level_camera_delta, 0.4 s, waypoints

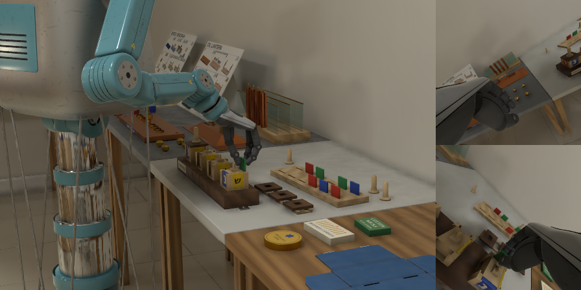R 46 449 1714, 6 100 -1, 95 -6 32, 4, tips 15 38 125, 21 57 126, 4 57 126. L -373 336 2196, 12 99 -9, -85 5 -52, 12, tips 15 -33 124, 21 -60 126, 4 -61 125. Base. Camera 553, -1 23 97, 100 3 0

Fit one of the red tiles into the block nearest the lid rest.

R507481505500500500513t500493500i500506500m500506500 L500500500500500500499t500501500i500499500m500500500 B500500500
